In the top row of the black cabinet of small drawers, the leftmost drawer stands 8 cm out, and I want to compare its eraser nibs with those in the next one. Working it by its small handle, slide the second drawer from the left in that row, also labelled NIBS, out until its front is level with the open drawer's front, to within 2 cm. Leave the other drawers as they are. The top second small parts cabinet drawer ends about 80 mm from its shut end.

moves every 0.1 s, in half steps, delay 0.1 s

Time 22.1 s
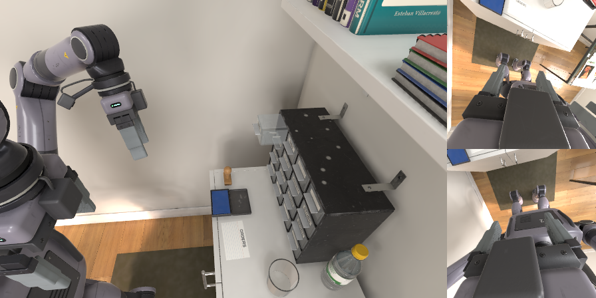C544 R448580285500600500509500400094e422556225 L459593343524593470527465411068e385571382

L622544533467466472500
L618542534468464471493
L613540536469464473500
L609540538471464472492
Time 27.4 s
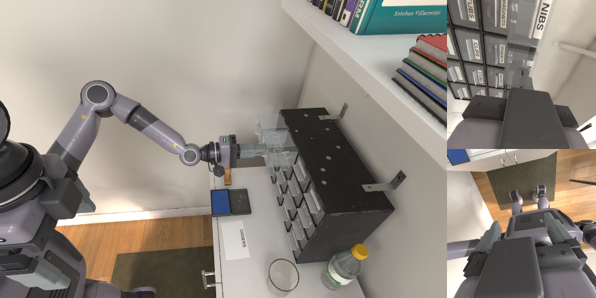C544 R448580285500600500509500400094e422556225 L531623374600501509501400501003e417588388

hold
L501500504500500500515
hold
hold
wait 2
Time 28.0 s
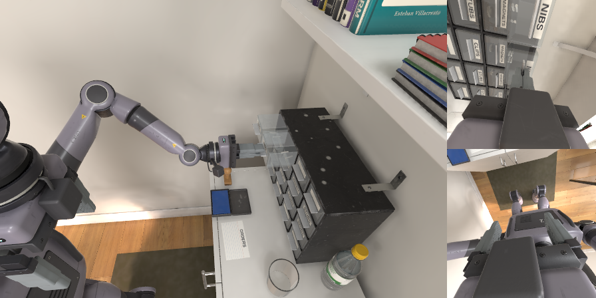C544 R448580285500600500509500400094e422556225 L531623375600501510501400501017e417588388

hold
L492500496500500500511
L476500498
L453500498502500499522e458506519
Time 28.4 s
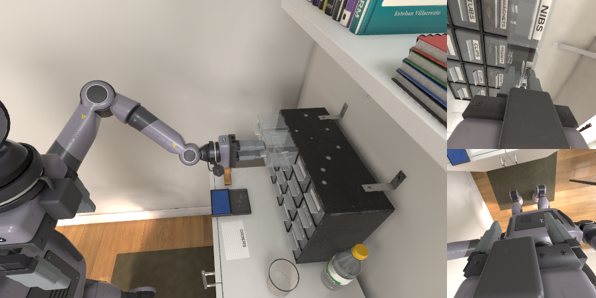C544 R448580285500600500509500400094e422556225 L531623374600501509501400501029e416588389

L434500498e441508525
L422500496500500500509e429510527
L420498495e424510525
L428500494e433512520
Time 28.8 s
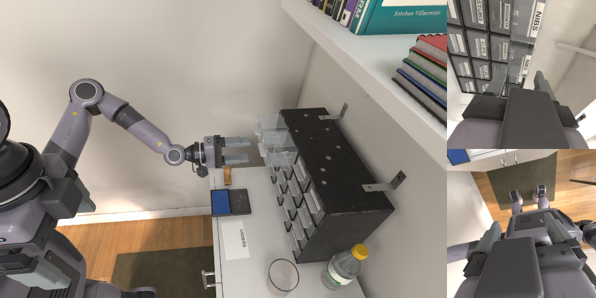C544 R448580285500600500509500400094e422556225 L518623374600501509501400500060e405589393

L447500495
L470502498
L487502500
hold
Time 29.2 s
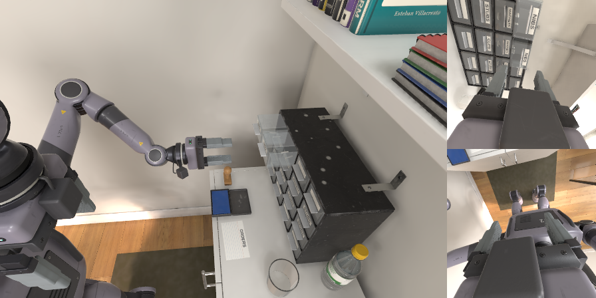C544 R448580285500600500509500400094e422556225 L507623372600501509501400500060e394591396

L500500500
hold
hold
hold
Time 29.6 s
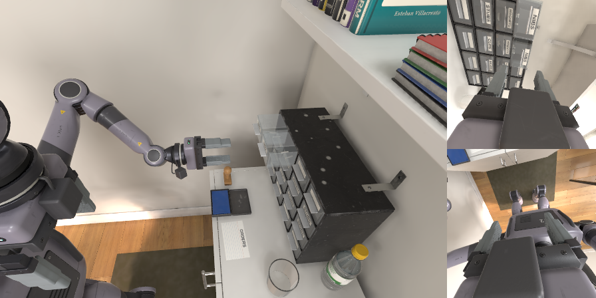C544 R448580285500600500509500400094e422556225 L506623372600501509501400500060e394591396

hold
hold
hold
hold
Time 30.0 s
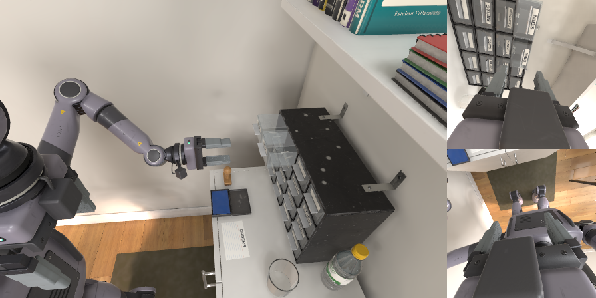C544 R448580285500600500509500400094e422556225 L506623372600501509501400500060e394591396

done
